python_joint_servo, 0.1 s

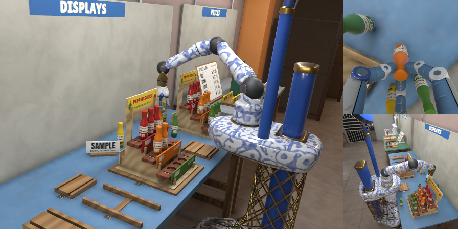R joints 35 57 47 87 -47 57 24, 587 -53 131, 0 0 -100, 100 1 0, 18, tips 0 -16 146, 14 8 146, -15 9 146. Torso joints 592. Base. Camera -299 1527 715, 43 -84 -32, -87 -48 9
arm.servo_j([0.615, 0.990, 0.817, 1.518, -0.814, 0.999, 0.419])
arm.gripper.move(0.018)
arm.move_thumb(0.000, -0.016, 0.146)
arm.move_index(0.014, 0.008, 0.146)
arm.move_middle(-0.015, 0.009, 0.146)
torso.move(0.592)
base.move(0.000, 0.000, 0.000)

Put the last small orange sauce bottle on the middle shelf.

arm.servo_j([0.616, 0.988, 0.818, 1.519, -0.813, 0.999, 0.420])
arm.gripper.move(0.003)
arm.move_thumb(0.000, -0.005, 0.141)
arm.move_index(-0.001, 0.000, 0.138)
arm.move_middle(-0.001, 0.001, 0.138)
